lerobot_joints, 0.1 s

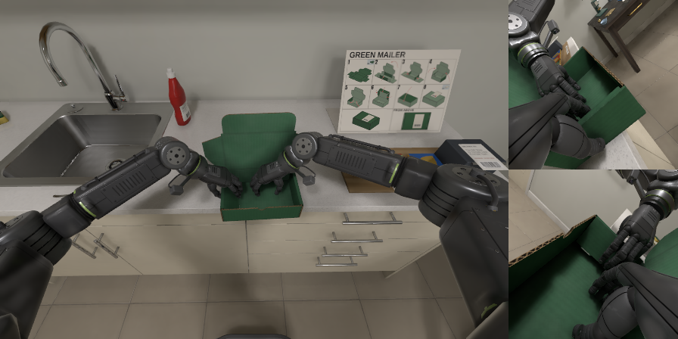R joints 72 32 -88 83 104 -54 -51, 513 -40 925, 1 0 -100, -4 100 0, 44, tips 13 11 104, 18 67 105, 4 68 105, -10 68 102, -23 70 92. L joints 51 40 -60 98 84 -66 -40, 490 93 939, 3 -1 -100, -11 99 -1, 41, tips 13 -34 104, 18 -86 105, 3 -89 105, -11 -85 102, -23 -77 91. Torso joints 780. Base. Head 0 48. Camera 128 0 1450, 67 0 -74, 0 -100 0
{"right_j1.pos": 71.7, "right_j2.pos": 31.7, "right_j3.pos": -88.0, "right_j4.pos": 83.3, "right_j5.pos": 103.7, "right_j6.pos": -53.9, "right_j7.pos": -51.4, "right_grip.pos": 54, "right_thumb_x.pos": 13.4, "right_thumb_y.pos": 11.3, "right_thumb_z.pos": 104.3, "right_index_x.pos": 17.6, "right_index_y.pos": 67.2, "right_index_z.pos": 105.0, "right_middle_x.pos": 3.6, "right_middle_y.pos": 68.3, "right_middle_z.pos": 104.9, "right_ring_x.pos": -10.5, "right_ring_y.pos": 68.1, "right_ring_z.pos": 101.9, "right_little_x.pos": -23.4, "right_little_y.pos": 69.8, "right_little_z.pos": 92.0, "left_j1.pos": 51.3, "left_j2.pos": 40.3, "left_j3.pos": -59.5, "left_j4.pos": 97.6, "left_j5.pos": 84.1, "left_j6.pos": -65.5, "left_j7.pos": -40.3, "left_grip.pos": 51, "left_thumb_x.pos": 12.8, "left_thumb_y.pos": -33.8, "left_thumb_z.pos": 104.4, "left_index_x.pos": 17.7, "left_index_y.pos": -86.2, "left_index_z.pos": 105.0, "left_middle_x.pos": 3.4, "left_middle_y.pos": -88.9, "left_middle_z.pos": 105.2, "left_ring_x.pos": -10.7, "left_ring_y.pos": -84.9, "left_ring_z.pos": 102.2, "left_little_x.pos": -23.2, "left_little_y.pos": -77.0, "left_little_z.pos": 91.0, "t1.pos": 780.2, "forward.pos": 0.0, "left.pos": 0.0, "turn_left.pos": 0.0, "pan.pos": 0.0, "tilt.pos": 47.7}

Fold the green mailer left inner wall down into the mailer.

{"right_j1.pos": 70.0, "right_j2.pos": 31.3, "right_j3.pos": -87.9, "right_j4.pos": 81.7, "right_j5.pos": 104.3, "right_j6.pos": -53.1, "right_j7.pos": -53.5, "right_grip.pos": 35, "right_thumb_x.pos": 14.4, "right_thumb_y.pos": 20.5, "right_thumb_z.pos": 104.1, "right_index_x.pos": 17.6, "right_index_y.pos": 70.3, "right_index_z.pos": 106.0, "right_middle_x.pos": 2.6, "right_middle_y.pos": 66.4, "right_middle_z.pos": 106.0, "right_ring_x.pos": -10.4, "right_ring_y.pos": 68.3, "right_ring_z.pos": 101.9, "right_little_x.pos": -23.3, "right_little_y.pos": 69.6, "right_little_z.pos": 91.9, "left_j1.pos": 51.5, "left_j2.pos": 39.5, "left_j3.pos": -60.2, "left_j4.pos": 98.5, "left_j5.pos": 81.6, "left_j6.pos": -64.8, "left_j7.pos": -38.7, "left_grip.pos": 45, "left_thumb_x.pos": 12.8, "left_thumb_y.pos": -36.8, "left_thumb_z.pos": 102.4, "left_index_x.pos": 17.7, "left_index_y.pos": -82.2, "left_index_z.pos": 106.0, "left_middle_x.pos": 3.4, "left_middle_y.pos": -86.9, "left_middle_z.pos": 105.2, "left_ring_x.pos": -10.7, "left_ring_y.pos": -83.9, "left_ring_z.pos": 102.2, "left_little_x.pos": -23.2, "left_little_y.pos": -79.0, "left_little_z.pos": 90.0, "t1.pos": 779.0, "forward.pos": 0.0, "left.pos": -0.1, "turn_left.pos": 0.0, "pan.pos": 0.0, "tilt.pos": 47.7}
